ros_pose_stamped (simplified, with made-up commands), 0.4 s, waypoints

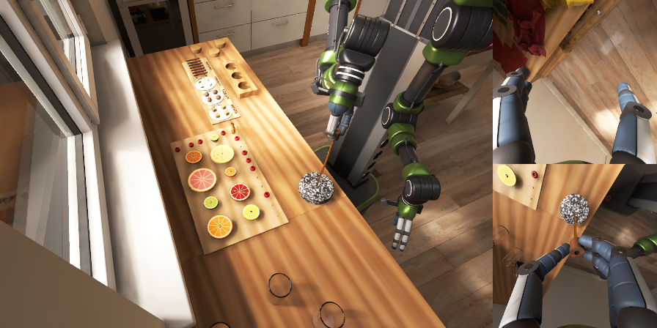R 488 226 1124, -4 10 -99, -92 -38 0, 12, tips 0 -14 145, 12 14 146, -12 15 147. L 289 478 717, 31 34 -89, -76 -47 -45, 126, tips 0 75 145, 12 -74 147, -12 -74 147. Base. Camera 956 525 1640, -33 -52 -79, -84 54 0
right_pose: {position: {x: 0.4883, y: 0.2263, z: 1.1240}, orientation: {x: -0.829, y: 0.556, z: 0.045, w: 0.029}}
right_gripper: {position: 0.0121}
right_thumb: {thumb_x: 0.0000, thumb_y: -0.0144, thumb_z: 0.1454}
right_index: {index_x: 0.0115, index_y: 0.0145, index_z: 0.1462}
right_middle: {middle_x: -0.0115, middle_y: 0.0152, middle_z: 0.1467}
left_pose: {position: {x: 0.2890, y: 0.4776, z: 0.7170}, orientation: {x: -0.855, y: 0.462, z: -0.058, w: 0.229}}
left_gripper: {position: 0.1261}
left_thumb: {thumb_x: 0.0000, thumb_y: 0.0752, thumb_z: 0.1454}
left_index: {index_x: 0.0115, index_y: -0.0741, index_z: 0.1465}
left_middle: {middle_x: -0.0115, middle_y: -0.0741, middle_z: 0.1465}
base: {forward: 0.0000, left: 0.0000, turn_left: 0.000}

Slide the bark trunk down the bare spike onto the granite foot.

right_pose: {position: {x: 0.4889, y: 0.2268, z: 1.0848}, orientation: {x: -0.830, y: 0.555, z: 0.046, w: 0.027}}
right_gripper: {position: 0.0000}
right_thumb: {thumb_x: 0.0000, thumb_y: -0.0103, thumb_z: 0.1439}
right_index: {index_x: 0.0115, index_y: 0.0107, index_z: 0.1454}
right_middle: {middle_x: -0.0115, middle_y: 0.0115, middle_z: 0.1457}
base: {forward: 0.0001, left: 0.0005, turn_left: 0.000}
